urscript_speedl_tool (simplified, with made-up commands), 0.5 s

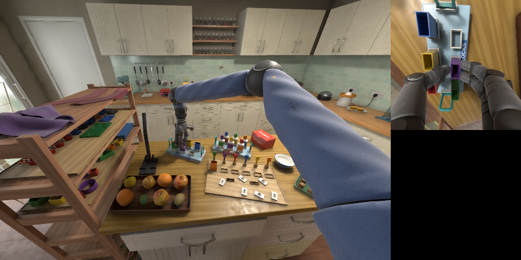R -89 541 739, 0 100 -2, -42 -2 -91, 19, tips 0 -23 177, 15 19 179, -15 20 178. Base. Head -5 30. Camera 640, 0 50 87, 100 0 0

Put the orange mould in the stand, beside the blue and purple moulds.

speedl(in_tool([0.000, 0.000, 0.001, 0.00, 0.00, 0.00]), a=5)
rq_move(200)
set_thumb([0.000, -0.011, 0.000])
set_index([0.000, 0.016, 0.000])
set_middle([0.000, 0.012, 0.000])
set_base([0.000, 0.000, 0.000])
set_head([0.00, 0.00])
